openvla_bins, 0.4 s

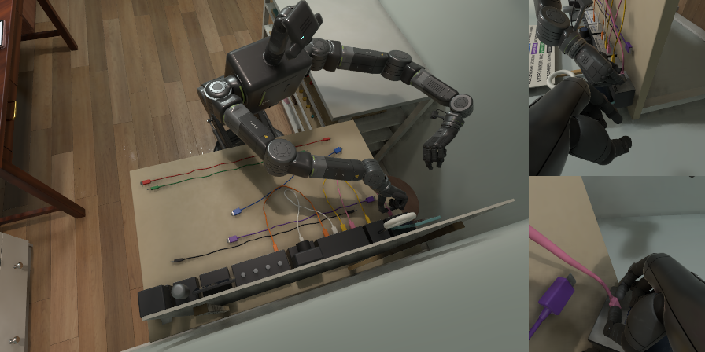R 463 135 1039, 11 90 42, 95 -22 23, 2, tips 18 33 107, 19 57 108, 7 45 63, -10 43 56, -22 42 50. L 630 -40 1040, 19 95 26, 95 -24 18, 9, tips 15 -30 125, 15 -64 126, 6 -44 74, -10 -40 66, -22 -39 60. Base. Camera 997, 6 -43 -90

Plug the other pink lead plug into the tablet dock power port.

128 131 126 128 128 128 0 128 130 126 128 126 127 128 128 128 128 128 128 128 128 128 128 128 128 128 128 128 25 128 128 128 128 128 128 128 128 128 128 128 128 128 128 128 128 128 128
